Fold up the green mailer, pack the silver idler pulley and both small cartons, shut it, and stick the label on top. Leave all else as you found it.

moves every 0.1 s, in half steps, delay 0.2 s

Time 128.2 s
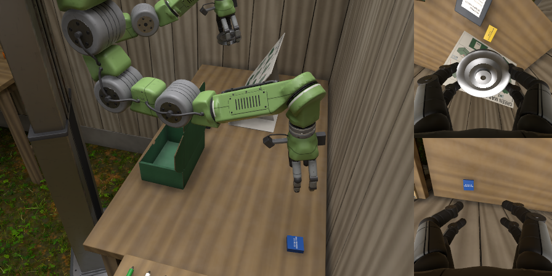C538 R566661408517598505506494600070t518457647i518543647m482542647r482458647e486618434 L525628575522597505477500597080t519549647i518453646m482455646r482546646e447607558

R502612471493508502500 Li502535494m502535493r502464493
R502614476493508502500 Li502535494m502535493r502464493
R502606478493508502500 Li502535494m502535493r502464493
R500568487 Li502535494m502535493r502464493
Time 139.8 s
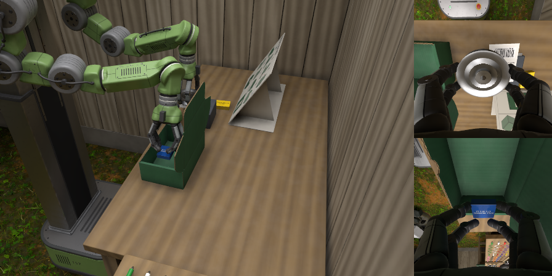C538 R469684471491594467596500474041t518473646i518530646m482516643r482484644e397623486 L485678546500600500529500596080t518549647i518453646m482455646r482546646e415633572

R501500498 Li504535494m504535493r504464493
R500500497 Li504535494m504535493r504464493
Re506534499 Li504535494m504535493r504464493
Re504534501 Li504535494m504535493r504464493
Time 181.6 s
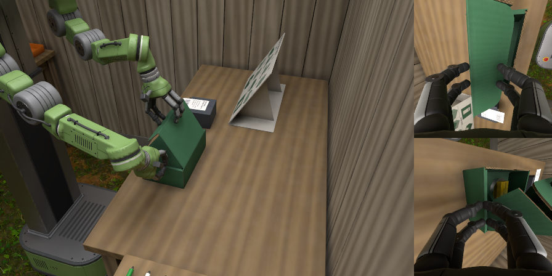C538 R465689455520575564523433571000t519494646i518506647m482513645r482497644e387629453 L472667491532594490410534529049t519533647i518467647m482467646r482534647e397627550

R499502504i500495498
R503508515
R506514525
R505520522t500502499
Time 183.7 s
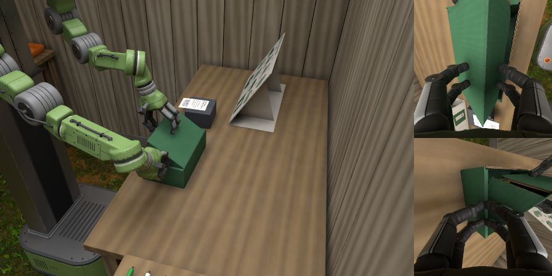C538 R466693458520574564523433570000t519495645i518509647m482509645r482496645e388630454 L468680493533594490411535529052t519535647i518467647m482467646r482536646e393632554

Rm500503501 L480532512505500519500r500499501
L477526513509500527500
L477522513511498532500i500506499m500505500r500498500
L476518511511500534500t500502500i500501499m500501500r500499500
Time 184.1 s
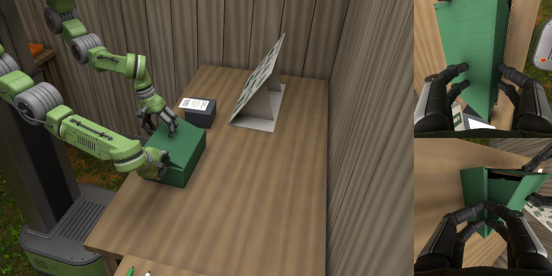C538 R466693458520574564522433571000t519495645i518508647m482513645r482497645e388630454 L464686495526596491408527530051t519532646i518465647m482465647r482535646e394632553

L477516510509500533500m500499500
L484518508507500526500
L491518505506500518500i500499500
hold
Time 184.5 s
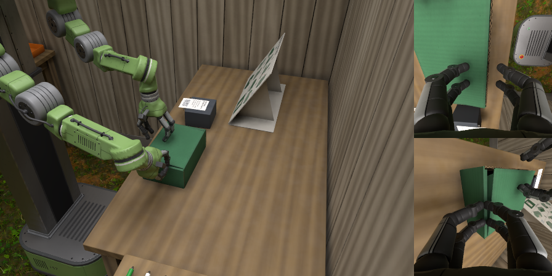C538 R466693458520574564522433571000t519495645i518508647m482513645r482498645e388630454 L459690497504600498405504530050t519533646i518467646m482465647r482534647e400628549

Lm500502500
Lm500503500
L500504503
Ri500492498 Lm500504500
hold
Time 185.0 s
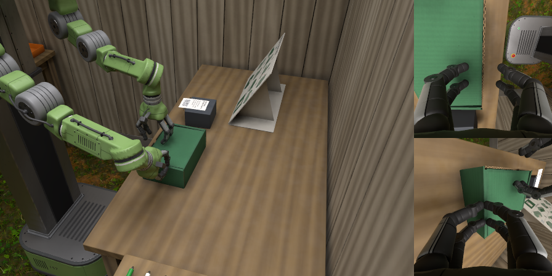C538 R466693458520574564522433571000t519495645i518508647m482513645r482498645e388630454 L458691497499600500405499531051t519534646i518466646m482464646r482534647e401628548

R498508506 L500498503m500504500
R495482496 L500480503
R488456486496502499500t500501500 L503456505t500498500i500502500r500497500
R480442477485508490500t500502499i500494497 L514448521497500495500t500495500i500505500m500505500r500495500
R469452475474512487500 L525454543496500489500m500505500r500495500
R462464477468514485500 L535468562495500483500t500496500i500504500r500495500
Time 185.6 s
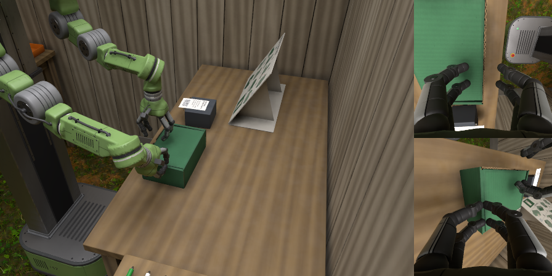C538 R465686455523577560523436573000t519494646i518506647m482513645r482498645e383629455 L460685498500600500405500531048t519532646i518468646m482468646r482532647e401625549

R465470480466516485500t500502499 L543476571495500483500t500495499i500508498m500508498r500491498
R468476479466516485500i500495498 L549484573494500482500t500499500i500502500m500501500r500498500
R472476480470514486500 L549484567494500482500t500495499i500508498m500508498r500492498
R483486486481510492500 L530490542497498488500t500501501i500498501m500497501r500503501
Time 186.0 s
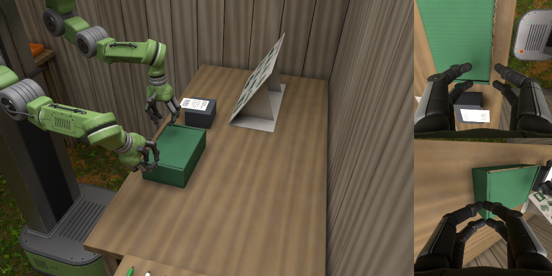C538 R458680449537585538526452584000t519494646i518506647m482513645r482498645e368632464 L468679511511599496406512531036t519526646i518475645m482475646r482525646e398627556

R492494494493504497500 L510496516
Lt500503501
hold
R499500502
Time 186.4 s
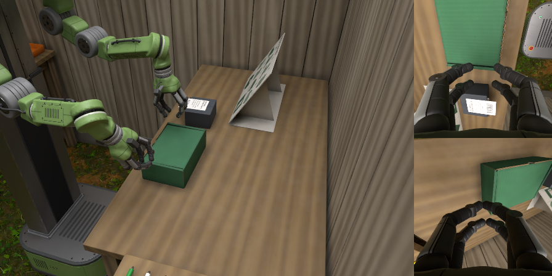C538 R456678447542586529527458586000t519494646i518506647m482513645r482498645e363633467 L473678517516599494406517530038t519527647i518473646m482473646r482527647e397628559

hold
R498498503i500496498 L498498503
L496498505
hold
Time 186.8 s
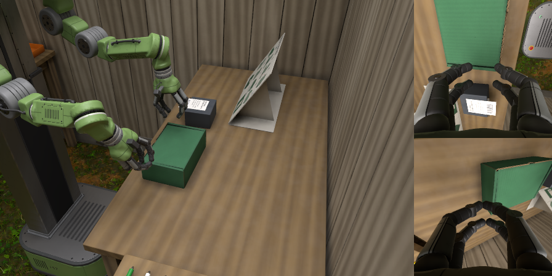C538 R456678447542586529527458586000t519494646i518506647m482513645r482498645e363633467 L473678517516599494406517530039t519528647i518473646m482473646r482528647e396628559

L497500500
hold
hold
B498498503
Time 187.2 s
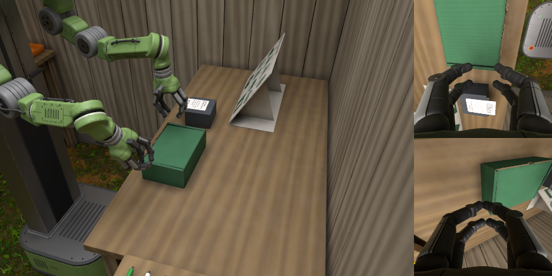C538 R456678447542586529527458586000t519494646i518507647m482513645r482498645e363633467 L472678517516599494406517530039t519528647i518473646m482472646r482528647e396628559

B493493512
B486485527
B480476541
B474468554
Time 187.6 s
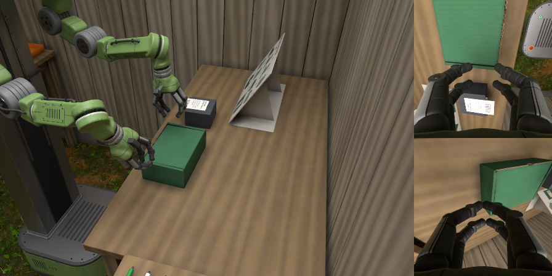C538 R456678450540586530525458587000t519494646i518507647m482513645r482498645e362633466 L470679520516599495405517526039t519528647i518473646m482472646r482528647e392628559

B469461564
B466457572
Rt500501499 B464454577
B464453579
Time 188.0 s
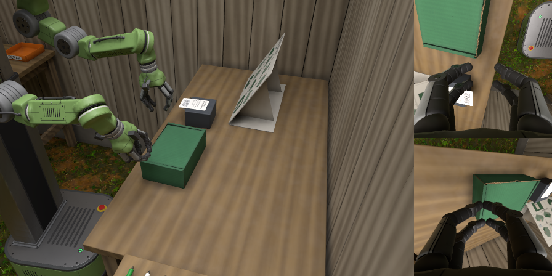C538 R452678459535586537509458590000t519494646i518507647m482513645r482498645e357633459 L454678531517599498402517510039t519528647i518473646m482472646r482528647e370628556

B463453579
Rt500502499 B465455575
B468460569
Rt500499501i500501501m500498502r500498502 B472465559
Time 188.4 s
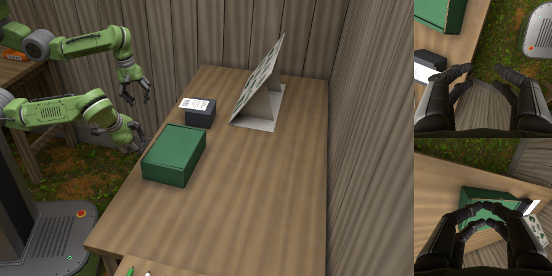C538 R446678471526586544489458590000t519493646i518506646m482513645r482498645e353633450 L431678541517599502402517488039t519528647i518473646m482472646r482528647e345628547

B477472549
Rm500497501 B483480535
Rt500501500m500494500 B490488521
Ri500499499m500494499
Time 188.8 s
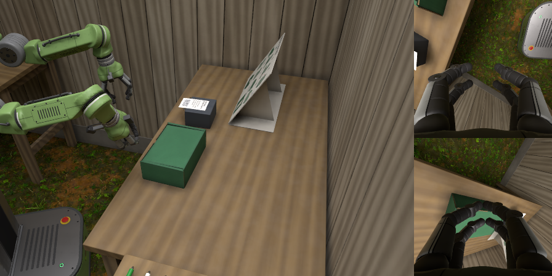C538 R440678477519586547476458587000t519492647i518508648m482511647r482496646e352633443 L416678544517598504405517474039t519528647i518473646m482472646r482528647e330628539

Rt500502500i500498499m500494500
Rt500504497i500490495m500491495r500510495
Rt500512493i500479488m500479489r500522488
Rt500517490i500472483m500473483r500528483
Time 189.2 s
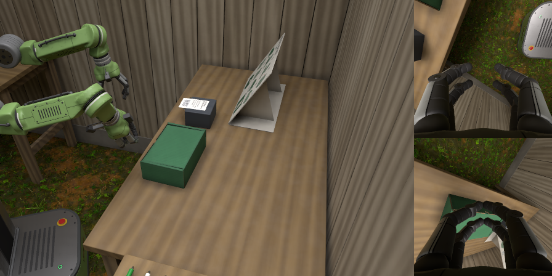C538 R440678478518586547475458587000t519493647i518507647m482508647r482494647e352633443 L415678545517599504405517472039t519528647i518473646m482472646r482528647e328628537

Rt500510495i500483491m500483491r500518491
Rt500502499i500494498m500494497r500506497
Rt500500499i500498499m500497498r500503498
Rt500500499m500497498r500503498
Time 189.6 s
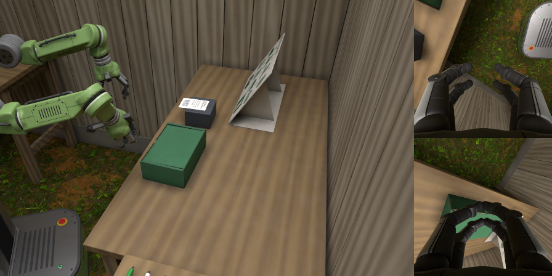C538 R440678478519586547475458587000t519494645i518505646m482507646r482497646e352633443 L415678545517599505405517472039t519528647i518473646m482472646r482528647e328628538

Rm500497498r500503498
L499500502t500498500i500501500m500501500r500498500
L518502509502506488500t500497499i500503499m500503499r500496499
L542508521500514474500t500490498i500513497m500513497r500487497
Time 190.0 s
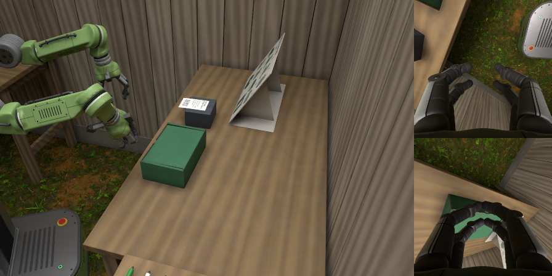C538 R440678478518586547475458587000t519492645i518505646m482509646r482496646e352633443 L415678545517599504405517472039t519527647i518473646m482473646r482528647e328628538

L557514528502518466500t500498500i500502500m500502500r500498500
L563514530502520463500t500493498i500509498m500509498r500490498
L563514530502520463500t500503501i500495502m500496502r500505502
L563514530502520463500t500503501r500504501
